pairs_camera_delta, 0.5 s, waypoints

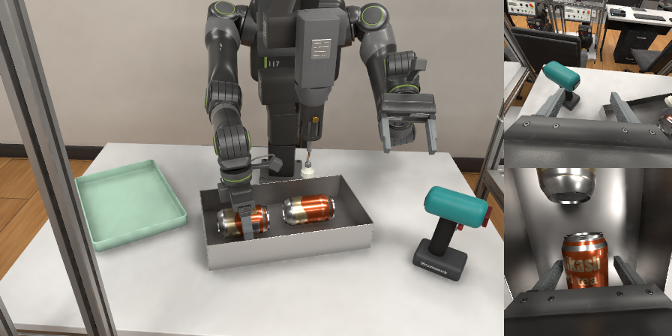R -17 130 983, 12 88 47, 19 44 -88, 89. L 325 -43 878, -7 90 -44, -100 -4 7, 80. Camera 657, -1 -85 -53

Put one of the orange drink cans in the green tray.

R: position x=+0 y=+0 z=+0 rotation rx=+0.1 ry=+0.0 rz=+0.0 grip=-10 | L: position x=+0 y=+1 z=+0 rotation rx=+0.1 ry=+0.4 rz=+0.2
